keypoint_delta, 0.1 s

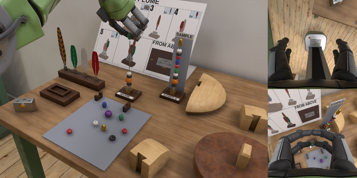R 11 196 620, 48 78 41, 65 0 -76, 0, tips 18 -7 130, 18 5 130, -18 13 130, -18 -13 130. L -435 278 406, 0 100 0, 96 0 -29, 126, tips 18 74 147, 18 -74 147, -18 -74 147, -18 74 147. Base. Camera 405, 2 53 85, 100 -3 0

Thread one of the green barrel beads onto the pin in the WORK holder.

R500508500t500503499i500495497m500495498r500505498 L500500500500500500500500500 B500500500
